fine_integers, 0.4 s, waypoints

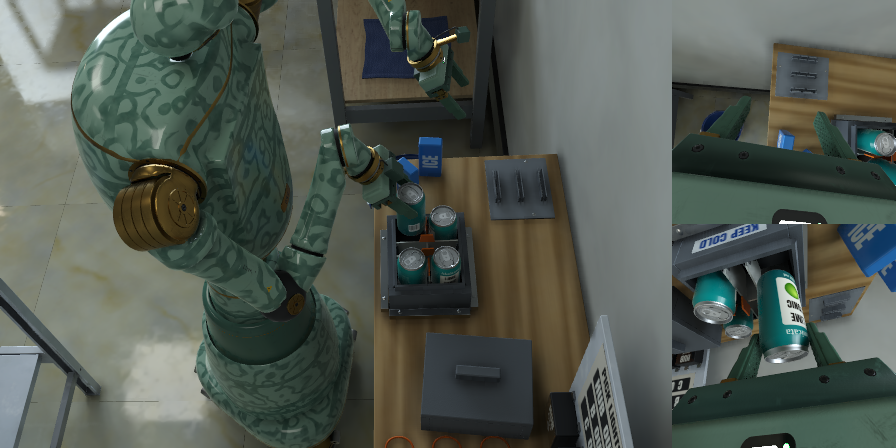R 385 45 195, 59 8 -81, -14 99 0, 57. L 466 301 223, 54 0 -84, 0 -100 0, 84. Base. Camera 500 -828 1397, -17 55 -82, 98 16 -10
38528,4498,19502,-1691,25026,618,5728,46601,30097,22341,-30118,42,-8920,8411,0,0,0

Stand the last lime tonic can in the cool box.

38469,4469,14144,-1690,25037,616,4725,46600,30078,22378,-30115,42,-8925,8412,5,-7,-1
